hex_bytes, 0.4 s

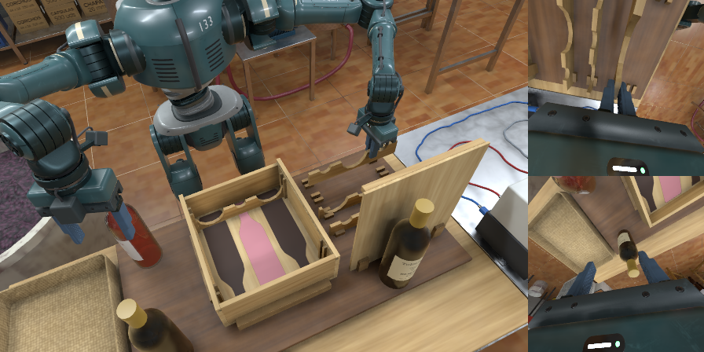R -311 486 301, 0 99 -13, 100 0 4, 76. L 227 736 674, 0 100 -1, -38 1 92, 8. Base. Camera 876, -7 77 64, 100 9 0

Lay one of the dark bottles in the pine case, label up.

46D957A0E7E58138064F29C97005947FE80D801FFF800800800
